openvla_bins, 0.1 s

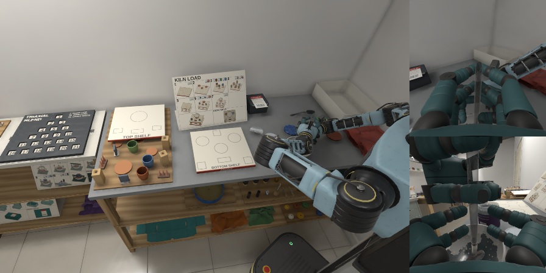R 483 -12 1135, -88 18 -44, -46 -58 67, 28, tips 19 -22 109, 19 22 109, -19 22 109, -19 -23 109. L 524 -77 1113, 49 -56 67, 87 36 -33, 0, tips 18 6 131, 19 -3 131, -19 -6 130, -19 5 130. Base. Camera 918, 2 -70 -72

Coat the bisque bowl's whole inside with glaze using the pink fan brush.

128 127 130 126 139 136 63 128 129 128 128 128 128 128 127 128 128 128 128 128 128 128 128 128 128 0 128 128 128 128 128 128 128 128 128 128 128 128 128 128 128
